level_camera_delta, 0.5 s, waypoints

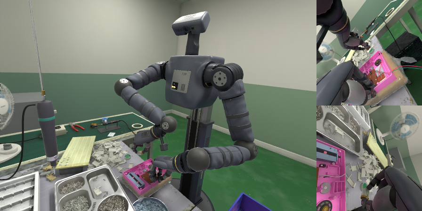R -64 414 639, -11 91 39, -99 -9 -7, 10, tips 15 31 124, 15 67 125, 6 45 63, -10 43 56, -22 42 51. L 30 442 501, -28 96 7, 67 25 -70, 0, tips 15 -38 125, 21 -51 126, 4 -51 126, -13 -47 121, -28 -49 109. Camera 497, 2 26 97, 100 -6 0

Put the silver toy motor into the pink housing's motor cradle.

R500499485502457498490t501512497i502488497m500499500r500500500l501499500 L500500500500501500500t501491498i500503499m500503499r500499501l500500500
